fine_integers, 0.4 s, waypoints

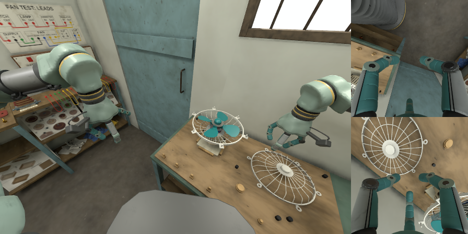R 468 -369 194, 0 0 -100, 19 98 0, 47, tips 0 -31 146, 27 16 146, -27 16 146. L 363 276 270, 0 0 -100, -38 92 0, 102, tips 0 34 146, 29 -17 146, -95 -55 130. Base. Camera 110 11 593, 76 10 -64, 13 -99 0
46769,-36917,19390,3054,31259,6,4656,0,-3133,14626,2736,1574,14647,-2662,1577,14610,36336,27647,27008,-6148,30807,47,10194,0,3384,14642,2895,-1669,14645,-9512,-5457,12956,0,0,0

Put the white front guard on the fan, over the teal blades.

42825,-45495,10935,2767,31264,50,4593,0,-3093,14649,2675,1555,14689,-2604,1564,14618,36325,27610,27021,-6146,30804,55,10204,0,3414,14616,2835,-1631,14652,-9509,-5452,12962,2,5,3
